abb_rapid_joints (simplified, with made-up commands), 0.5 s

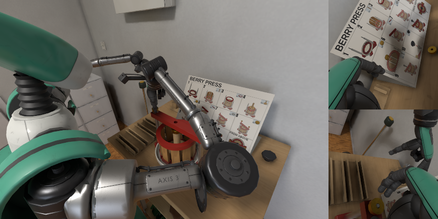R joints 93 38 -61 121 82 -80 23, 425 9 246, -1 0 -100, 54 84 0, 43, tips 15 18 124, 24 76 125, 7 76 126, -10 41 66, -22 39 59. L joints 119 54 -99 102 97 -56 6, 566 140 208, -1 0 -100, -74 67 1, 95, tips 15 9 124, 23 -100 126, 6 -102 125, -10 -40 66, -22 -39 59. Torso joints 178. Base. Camera 129 -460 580, 50 68 -54, 76 -64 -10
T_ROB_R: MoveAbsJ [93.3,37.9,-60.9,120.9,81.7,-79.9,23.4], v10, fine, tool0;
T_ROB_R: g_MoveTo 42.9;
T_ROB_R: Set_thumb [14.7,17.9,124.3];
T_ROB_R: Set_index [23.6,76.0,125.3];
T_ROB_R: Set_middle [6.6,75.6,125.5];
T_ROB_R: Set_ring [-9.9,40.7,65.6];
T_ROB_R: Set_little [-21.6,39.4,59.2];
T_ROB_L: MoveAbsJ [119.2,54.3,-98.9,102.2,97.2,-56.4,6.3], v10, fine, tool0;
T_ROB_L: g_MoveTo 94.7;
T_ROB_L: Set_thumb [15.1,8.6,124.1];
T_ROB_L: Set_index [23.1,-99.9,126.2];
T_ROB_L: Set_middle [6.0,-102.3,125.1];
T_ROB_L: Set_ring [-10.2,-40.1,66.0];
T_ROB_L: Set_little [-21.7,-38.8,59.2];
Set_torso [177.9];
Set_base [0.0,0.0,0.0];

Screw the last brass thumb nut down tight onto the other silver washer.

T_ROB_R: MoveAbsJ [91.7,47.9,-57.5,116.8,82.8,-80.4,19.5], v200, fine, tool0;
T_ROB_R: g_MoveTo 60.5;
T_ROB_R: Set_thumb [14.7,8.9,124.3];
T_ROB_R: Set_index [23.6,83.5,125.2];
T_ROB_R: Set_middle [6.6,83.9,125.5];
T_ROB_R: Set_ring [-9.9,40.7,65.8];
T_ROB_R: Set_little [-21.4,39.5,59.2];
T_ROB_L: MoveAbsJ [110.0,39.8,-97.3,91.7,102.7,-51.2,-11.2], v300, fine, tool0;
T_ROB_L: g_MoveTo 49.0;
T_ROB_L: Set_thumb [15.2,-16.7,124.3];
T_ROB_L: Set_index [23.9,-77.6,125.2];
T_ROB_L: Set_middle [6.0,-78.2,125.0];
T_ROB_L: Set_ring [-10.3,-40.2,65.5];
T_ROB_L: Set_little [-21.4,-38.8,59.3];
Set_base [0.1,0.1,0.0];
